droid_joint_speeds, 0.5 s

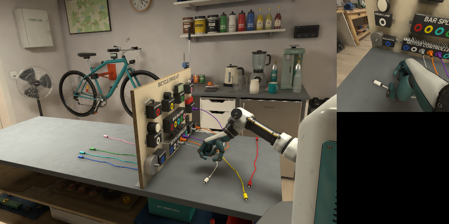R joints 24 40 89 73 -80 -4, 515 -338 65, -14 47 -87, 96 28 0, 12, tips 17 28 107, 18 66 108, 6 44 74, -10 40 66, -21 39 59. Torso joints 359. Base. Camera -17 399 560, 69 -67 -29, -71 -71 -5

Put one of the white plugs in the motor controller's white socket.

[-0.15, -0.06, 0.15, -0.12, 0.11, 0.11, 0.88, 0.000, 0.000, 0.000, 0.000, 0.000, 0.000, 0.000, 0.000, 0.000, 0.000, 0.000, 0.000, 0.000, 0.000, 0.000, 0.000, 0.000, 0.000, 0.000]
